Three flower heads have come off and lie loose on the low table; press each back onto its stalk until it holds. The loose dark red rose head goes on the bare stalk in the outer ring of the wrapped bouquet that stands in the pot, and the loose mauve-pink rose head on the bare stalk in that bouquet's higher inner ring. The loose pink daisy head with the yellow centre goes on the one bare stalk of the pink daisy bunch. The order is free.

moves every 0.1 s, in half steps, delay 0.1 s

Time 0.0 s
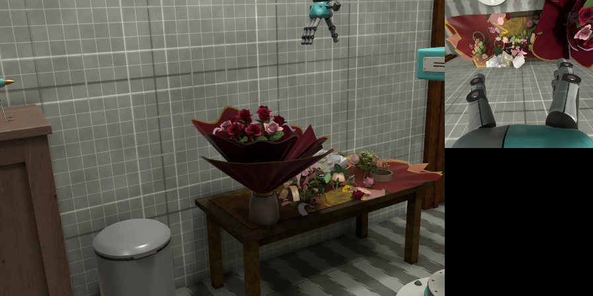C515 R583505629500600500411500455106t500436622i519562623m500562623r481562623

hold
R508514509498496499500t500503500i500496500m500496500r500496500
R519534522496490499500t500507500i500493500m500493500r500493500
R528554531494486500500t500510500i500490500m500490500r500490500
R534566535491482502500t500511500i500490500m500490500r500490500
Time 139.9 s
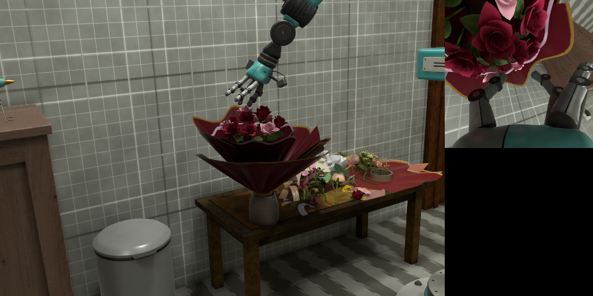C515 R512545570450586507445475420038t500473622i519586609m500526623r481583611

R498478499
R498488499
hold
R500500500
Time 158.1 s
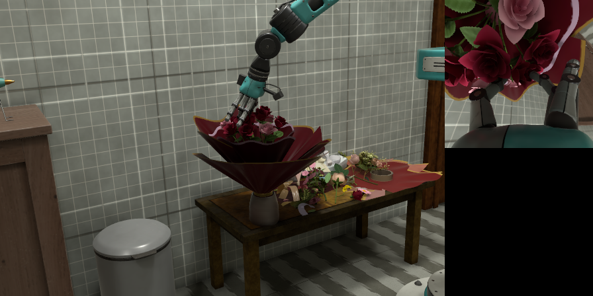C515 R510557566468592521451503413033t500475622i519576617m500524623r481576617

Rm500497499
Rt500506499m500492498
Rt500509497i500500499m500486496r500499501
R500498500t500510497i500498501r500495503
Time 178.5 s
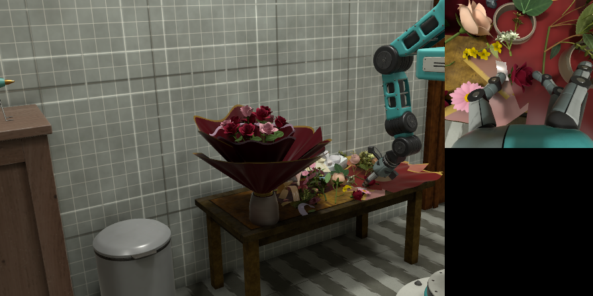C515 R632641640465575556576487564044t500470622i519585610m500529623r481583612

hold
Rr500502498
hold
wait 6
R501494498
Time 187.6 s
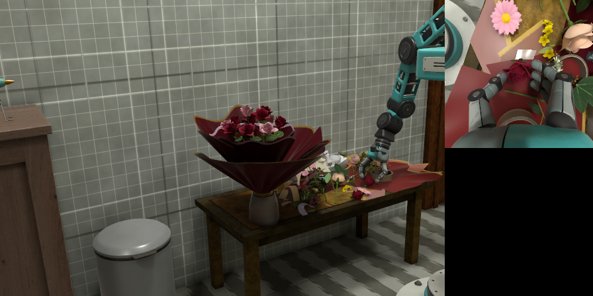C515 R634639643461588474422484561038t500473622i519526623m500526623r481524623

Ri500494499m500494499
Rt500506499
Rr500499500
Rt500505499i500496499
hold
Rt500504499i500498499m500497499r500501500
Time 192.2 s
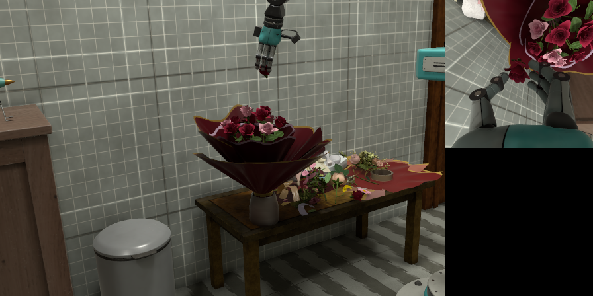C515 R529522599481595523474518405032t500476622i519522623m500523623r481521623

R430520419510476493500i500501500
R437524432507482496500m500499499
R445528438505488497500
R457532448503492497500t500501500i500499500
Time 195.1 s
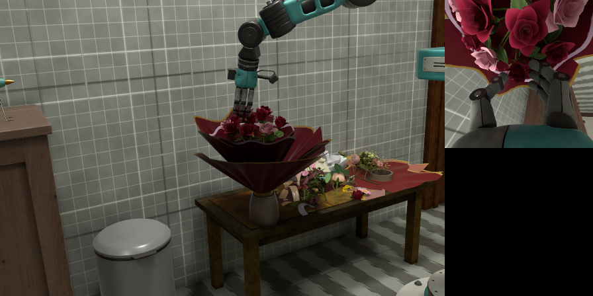C515 R508550569483595524496524403033t500475622i519522623m500523623r481521623

hold
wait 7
R500502500
R501504502
R501504502
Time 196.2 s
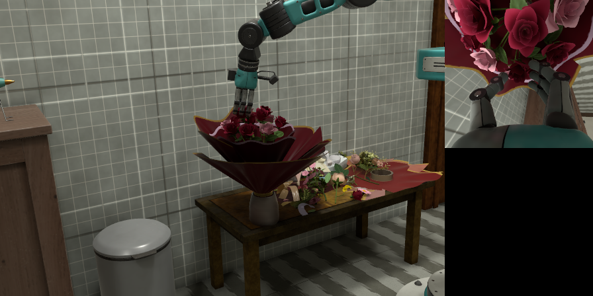C515 R508551569483595524496524403033t500475622i519522623m500523623r481521623

R501504502
R502506501
R502506501
R502508501
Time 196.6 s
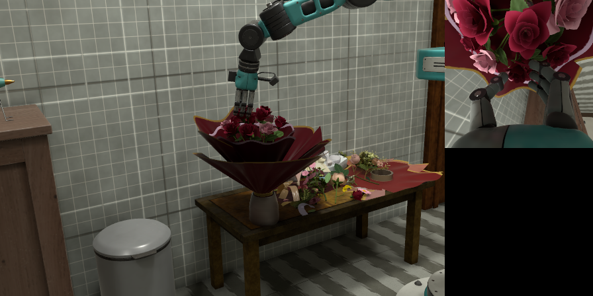C515 R509552570483595525496524403033t500475622i519522623m500523623r481521623

R502508501
R502508501
hold
R502506501m500498500
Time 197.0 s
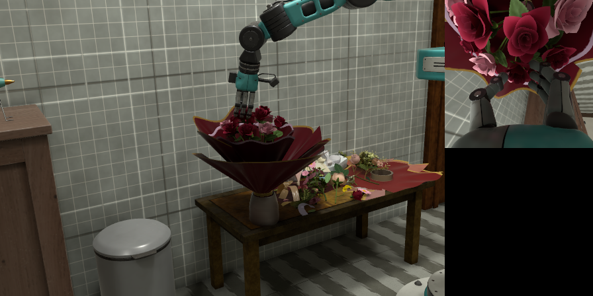C515 R509552570483595525496524403034t500475622i519522623m500524623r481521623

Rt500503500
hold
R500506500t500503499
hold
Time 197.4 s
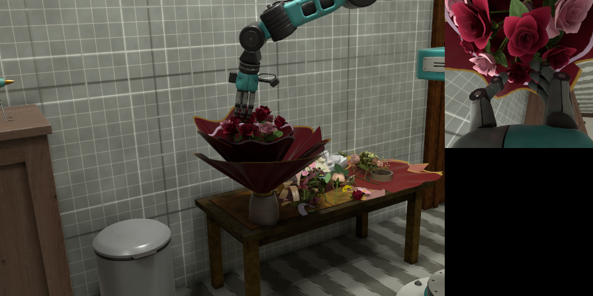C515 R509552570483595525496525403033t500475622i519522623m500524624r481521623

Rt500502500
Rt500502500m500497499
Rt500503500i500498499m500496499r500499500
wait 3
R500502500
R501500498
R499498498
R499498498m500498500
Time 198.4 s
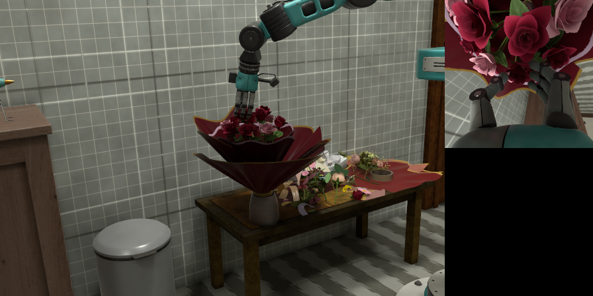C515 R509552569483595525496524403033t500476622i519522623m500523623r481521623

R499498498i500499500
Rt500502500r500501500
hold
hold
Rt500501499
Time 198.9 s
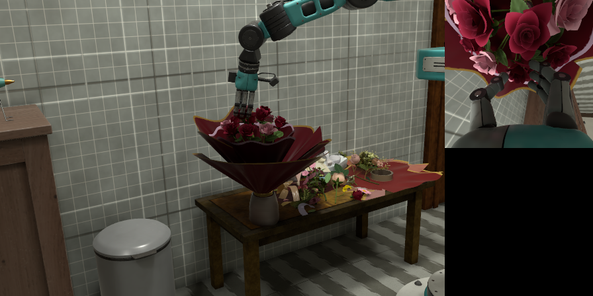C515 R509552569483595525496524403033t500476622i519522623m500523624r481521623

hold
hold
hold
Rt500504499r500499500
R501498498t500505499i500498500m500497499
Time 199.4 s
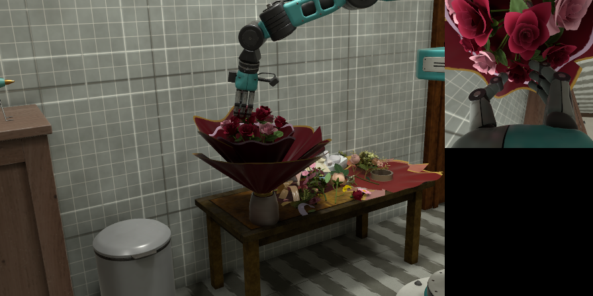C515 R509552569483595525496524403033t500475621i519522623m500523623r481521623

R501496498t500506499r500498500
R498496499t500505499m500496499
R498496499t500504500m500497500
Rt500502500i500499500r500501500
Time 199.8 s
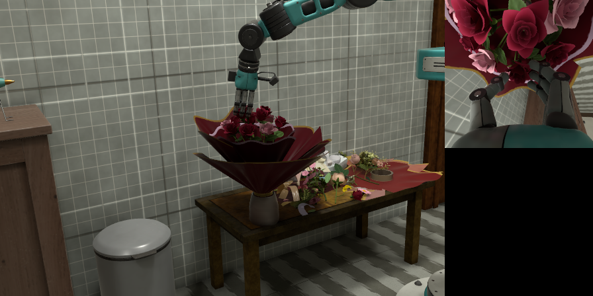C515 R509551569483595524496524403032t500476621i519522623m500523623r481520623

R500498500t500501500m500498500
hold
Rr500501500
Rt500501500
Rr500501500
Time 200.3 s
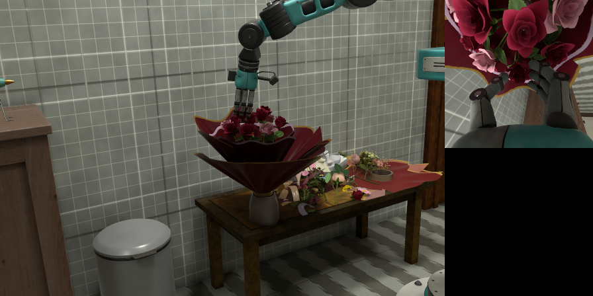C515 R509551569483595524496524403032t500476622i519522623m500523624r481521623

Rm500499499
hold
Ri500500499
hold
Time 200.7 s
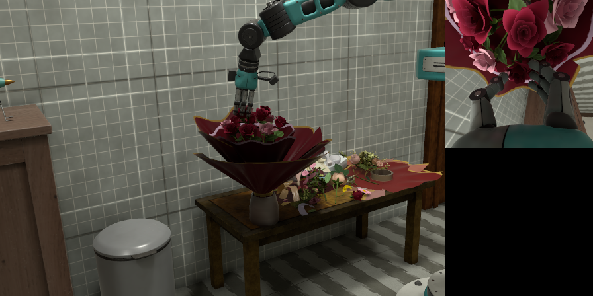C515 R509551569483595524496524403033t500475622i519522623m500523623r481522623

R498500501502500501500t500501500
R498502501507500498500m500498500
R501506496509500496500t500502499i500499500r500499500
Rt500503499
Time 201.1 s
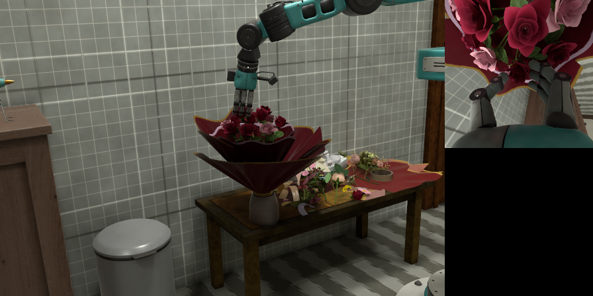C515 R508551569484595527496527404033t500475622i519522622m500523623r481522623

R502504499
hold
R502504501
hold
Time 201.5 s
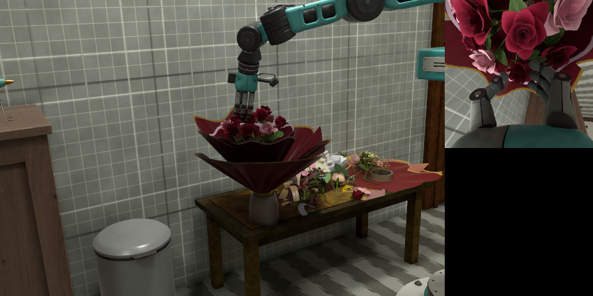C515 R509552569484594529496529404032t500476622i519522623m500523623r481521623

R500502500
Rt500502500
hold
hold
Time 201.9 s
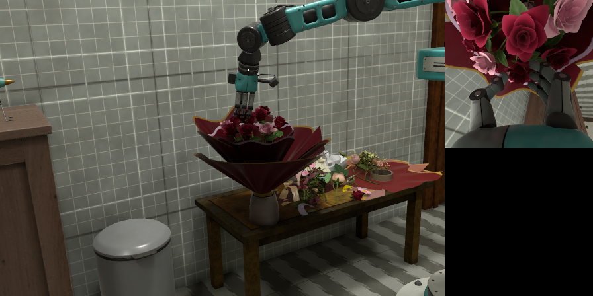C515 R509552569484594529496529404033t500476622i519522623m500523623r481521623

hold
Rt500501500r500501500
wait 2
Rm500499500
Rt500503499i500498500m500497500r500499500
Rt500508498i500495499m500494499r500496499
Rt500514496i500493499m500491498r500494499
Rt500515495i500492498r500493498
Rt500514496m500491498
R500502500t500511497
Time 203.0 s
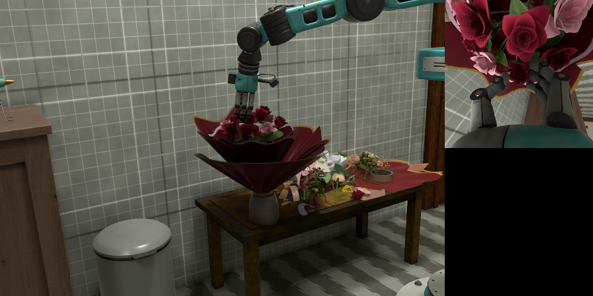C515 R509552569484594529496529404030t500478621i519521623m500523623r481517622

R502504501t500508498i500493499m500493499r500500501
R502504501t500506499i500495499m500494499r500502501
Rt500504499i500497500m500495499r500503501
R499506502t500503499m500496499r500503500
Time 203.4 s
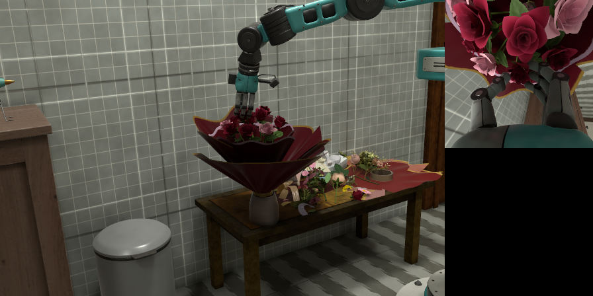C515 R509553569484594529496529404028t500479621i519520623m500522623r481515622

R501508502t500502500i500498500r500503501
R502508501t500501500i500499500m500498500
Rt500502500m500497500
R502508501
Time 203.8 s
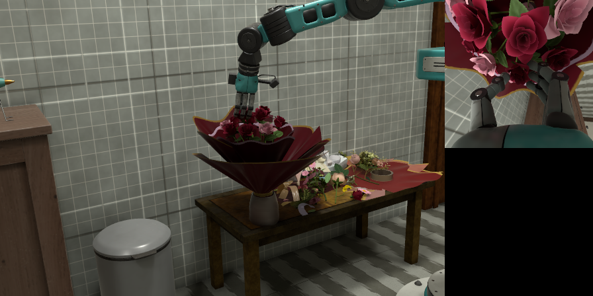C515 R509553569484594529496529404029t500478621i519519623m500522623r481518623

R502508501
Rm500497499
Rt500502500r500501500
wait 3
Rt500504499i500499499m500496499r500499499
hold
Ri500498499
R502510501t500505499r500499500
Rt500507499i500497500m500494499r500498500
R502510501t500508499i500496500
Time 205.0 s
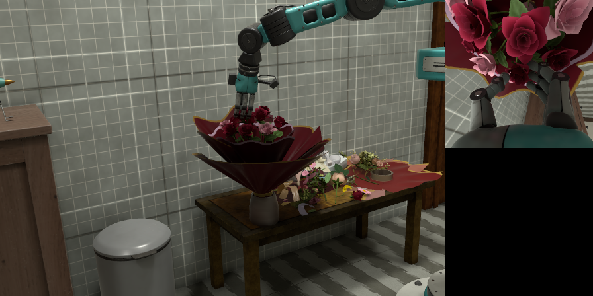C515 R509553569484594529496529404029t500478621i519520622m500522623r481518622

R502512501
R502514501i500497499
R504514499t500505499m500496499
R504514499t500504499i500499499r500501500
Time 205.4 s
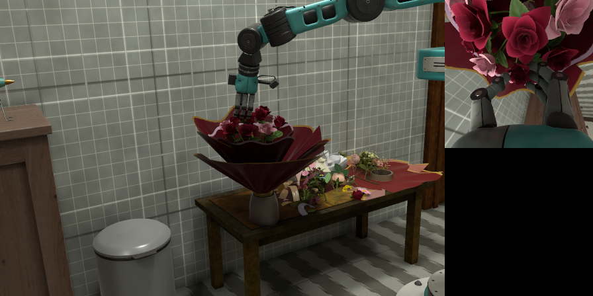C515 R509553569483594529496529404028t500479621i519519623m500522623r481517622

Rt500503500m500497500
Rt500502500r500502501
Rt500504500m500496499r500501500
Rt500505499m500495499
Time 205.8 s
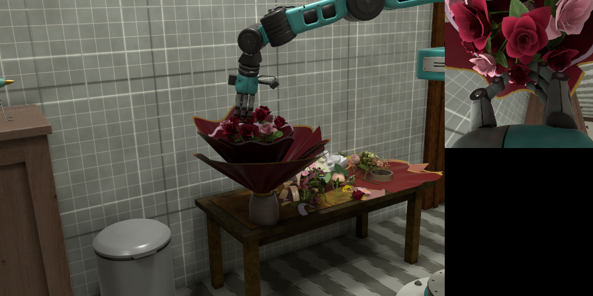C515 R509553569483594529496529404029t500478621i519519622m500522623r481518622

Rr500499500
hold
Rt500506499i500498500m500495499r500499500
hold
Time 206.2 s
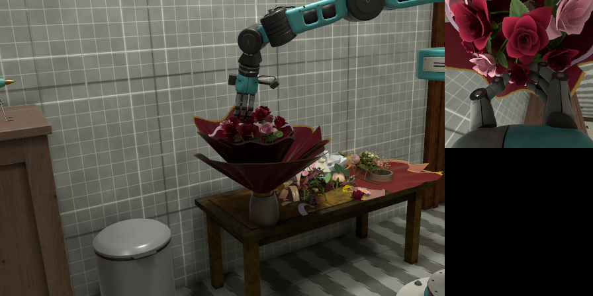C515 R509553569483594529496529404028t500478621i519519622m500521623r481518623

hold
R502510501
R502506501t500505500
R502504501
R500502500
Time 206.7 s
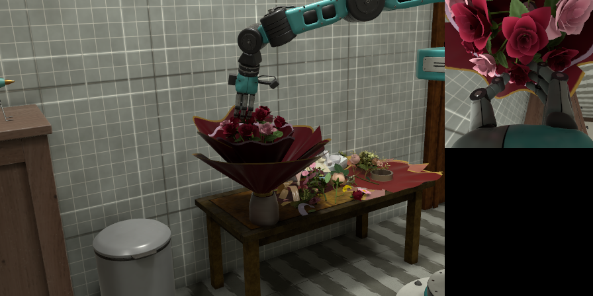C515 R509553569484594529496529404028t500479621i519518623m500521623r481517623

R499500502t500504500
R499500502t500502500i500499499m500497499r500501500
R501500504t500501500
Ri500500499m500498499r500502500
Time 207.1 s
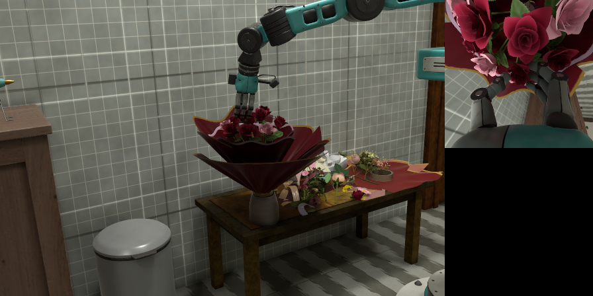C515 R509553569484594529496529404028t500479621i519519623m500522623r481517623

R499502502t500501500i500501500
Rt500501500m500497499
Rt500502500i500499500m500496499
Rt500503499m500495499r500499500
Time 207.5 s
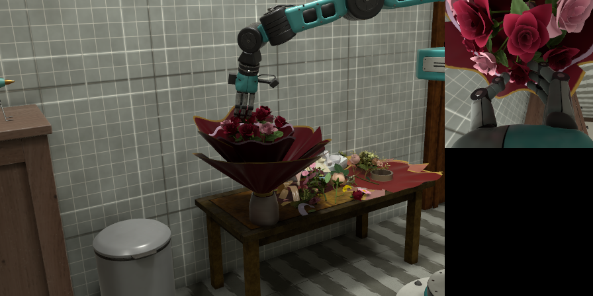C515 R509553569484594529496529404029t500478621i519519622m500522623r481519623

Rt500504499i500498500
hold
hold
Rt500503500
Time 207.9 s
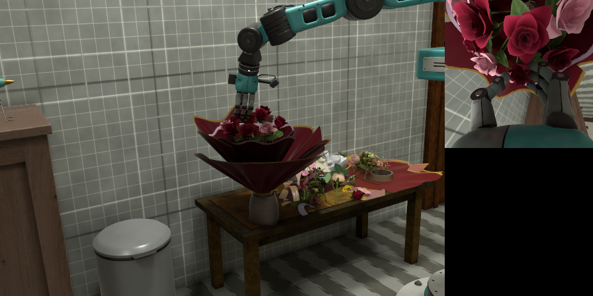C515 R509553569484594529496529404028t500479621i519519623m500522623r481518623

hold
Rt500502500i500499500m500496499
R500498500t500501500m500499500
R498496499t500500499i500501500m500501500
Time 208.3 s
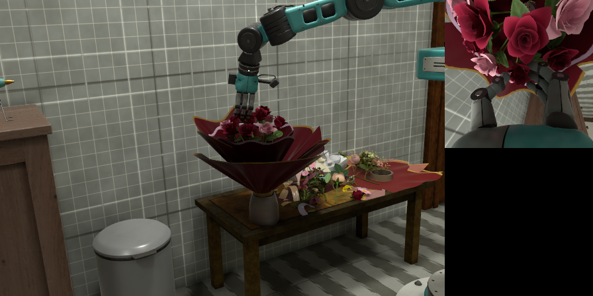C515 R509553569484594529496529404028t500478621i519519623m500522623r481518623

R496492499t500499500r500501500
R497486497i500502500m500501500r500502500
R497482497t500499500m500501500
R499484498
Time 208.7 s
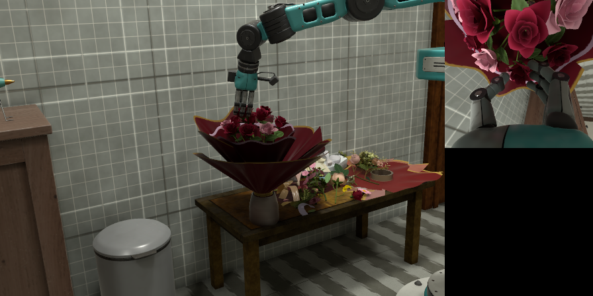C515 R508551569484594529496529404031t500477621i519521623m500523623r481519623

R499488498
hold
R501498498
hold
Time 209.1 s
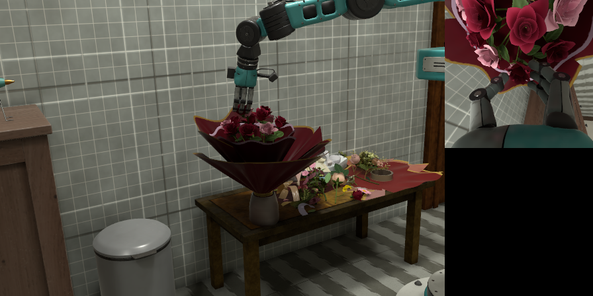C515 R508549568484594529496529404033t500476621i519521623m500524623r481520623

hold
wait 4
Rt500501499m500499499
hold
hold
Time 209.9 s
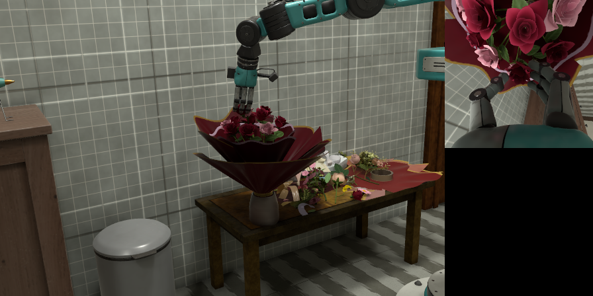C515 R508548568484594529496529404033t500476621i519521623m500524623r481520623

hold
R498502501504496501500
R498502499510494503500m500498500
R499502498513494504500t500502500
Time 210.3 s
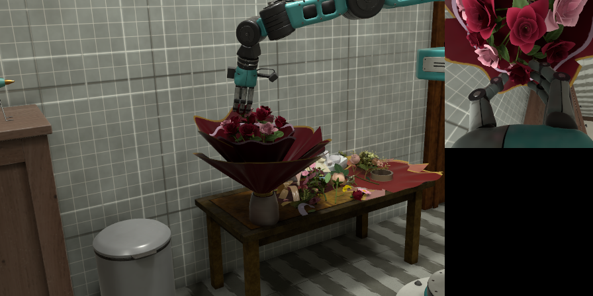C515 R508549568483594530497530405033t500476621i519522623m500524623r481520623

R500502500513494504500
R500502500512494503500
R501502498510494503500i500499499m500498500
hold
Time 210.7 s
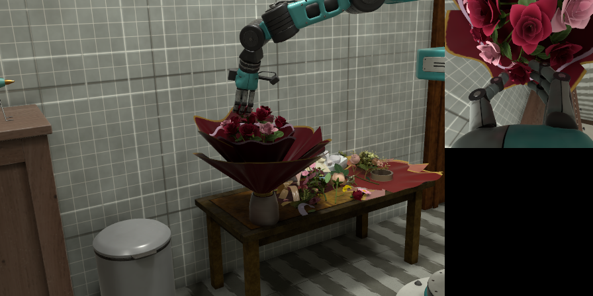C515 R508549568479590538501539408033t500476621i519522623m500524623r481520623

R500500500
Rt500502500i500499500m500498500
hold
hold
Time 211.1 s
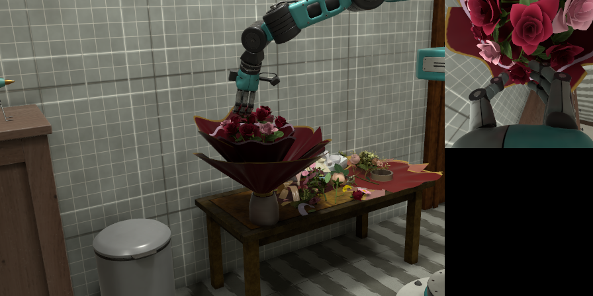C515 R508549568478589539502541409033t500476621i519521622m500524623r481520623

hold
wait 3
R502500501500502500500
R502502501498504501500t500503500
R502504501m500497500
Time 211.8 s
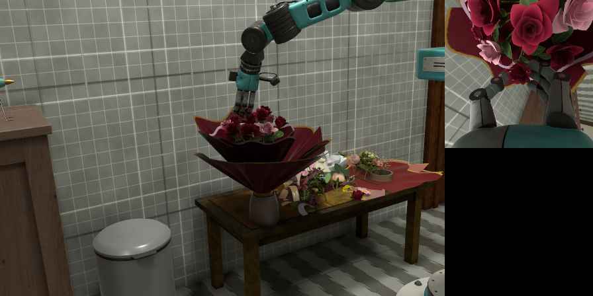C515 R508549568478589539501541409033t500476621i519521623m500524623r481520623

R502506501
R502508501
R502506501t500502499
R502506501
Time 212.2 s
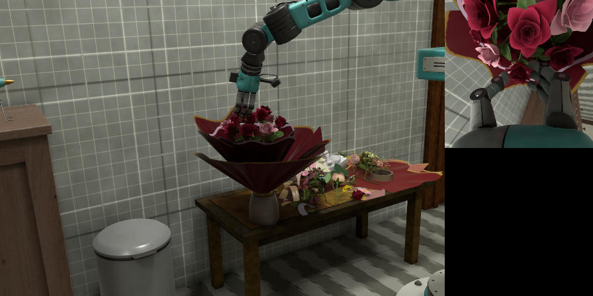C515 R509551568478590539500540408032t500477622i519521623m500524624r481520623

R502506501m500497499
hold
R500504500
R500504500
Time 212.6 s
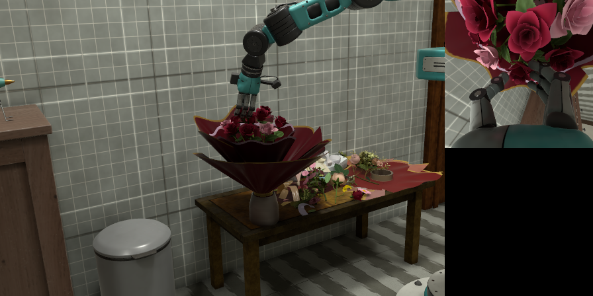C515 R509552569478590539500540408032t500476621i519521623m500524623r481520623

R502504501m500498499
R502504501
R502504501i500499501
R500504500
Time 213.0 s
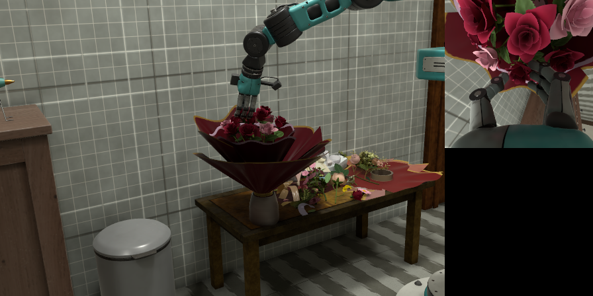C515 R509553569478590539500540408032t500477621i519521623m500524623r481520623

R499502502
Rt500502499
R500500500m500498500
Ri500499499
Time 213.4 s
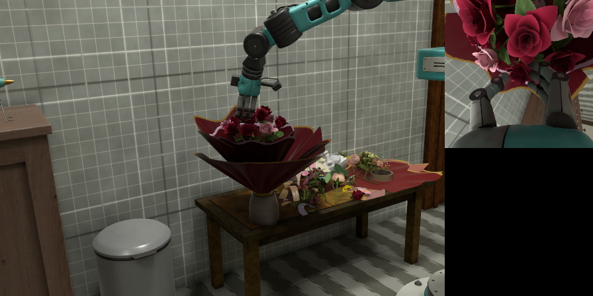C515 R509553569478590539500540408032t500477621i519521624m500524623r481520623

hold
hold
hold
hold
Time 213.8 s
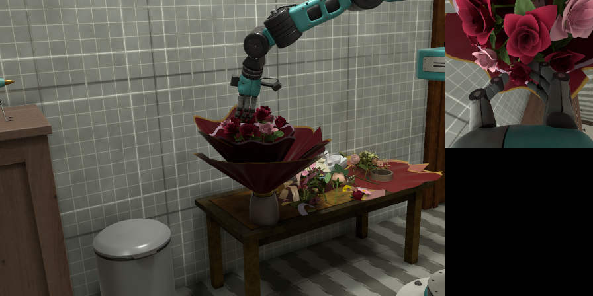C515 R509553569478590539500540408032t500477621i519521623m500524623r481520623

hold
hold
R500498500t500500501m500499500r500500501
R498496499t500503500i500498500m500497500r500499500
R498494499t500513496i500493498m500492498r500493498
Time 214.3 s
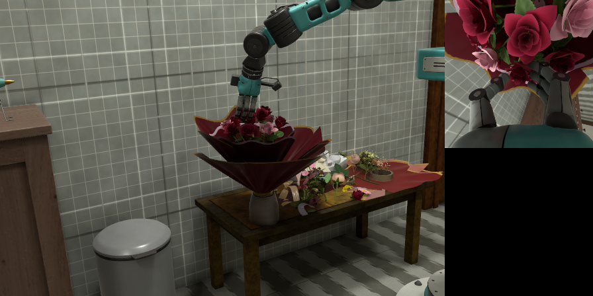C515 R509553569478590539500540408033t500476621i519521623m500524623r481520623

R500496500t500523491i500488496m500487496r500488496
R500496500t500525489i500487496m500486496r500488496
Rt500523490i500486496m500484495
Rt500520492m500484496r500493498
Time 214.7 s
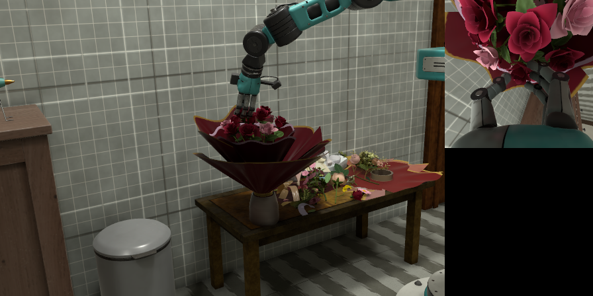C515 R509552569478590539500540408027t500481620i519519622m500523623r481514621

Rt500517493i500488497m500485496
Rt500515495m500487497r500494499
Rt500513495i500492498m500489497r500496499
Rt500511497i500494499m500491498
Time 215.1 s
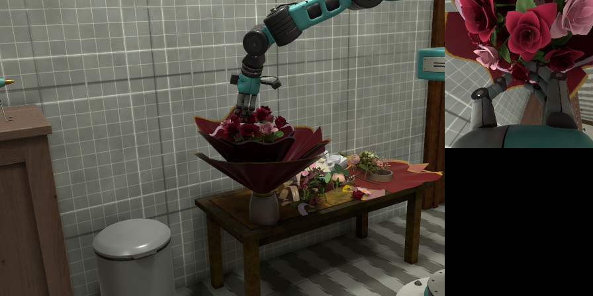C515 R509552569478590539500540408023t500482620i519516622m500521623r481513621

Rt500509497i500496499m500492498r500498500
Rt500504499i500499500m500495499r500501501
Rt500501500i500501500m500498499r500502501
Rt500501500
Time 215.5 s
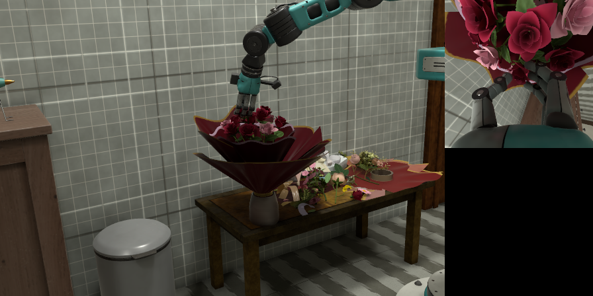C515 R509552569478590539500540408023t500482620i519516622m500521623r481513622

Rt500499500r500503500
Rt500502500i500498500m500495499r500501500
Rt500501500i500499500m500496500
Rm500499500r500499500
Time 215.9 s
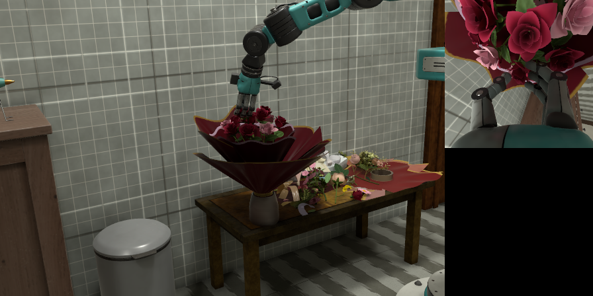C515 R509552569478590539500540408025t500480621i519517622m500521623r481515622

R498498499t500501500i500501500m500501500
R498496499t500500499m500502500r500500501
R500496500i500502500r500501500
Rt500499500i500502500m500501500r500502500
